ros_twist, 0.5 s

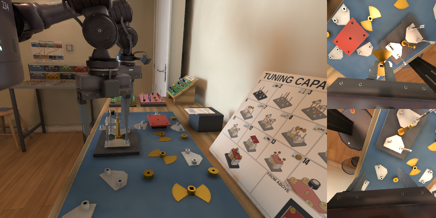R 371 -133 981, 0 0 -100, 93 37 0, 85. L 441 88 990, 0 0 -100, -81 -59 0, 17. Base. Camera 380 -562 1148, 29 91 -29, 96 -29 4

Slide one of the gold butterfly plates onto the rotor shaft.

right_twist: {linear: {x: -0.082, y: -0.248, z: -0.064}, angular: {x: 0.00, y: 0.00, z: 1.51}}
right_gripper: {position: 0.085}
left_twist: {linear: {x: -0.070, y: -0.166, z: -0.001}, angular: {x: 0.01, y: -0.01, z: 0.08}}
left_gripper: {position: 0.013}
cmd_vel: {linear: {x: 0.000, y: 0.000}, angular: {z: 0.000}}
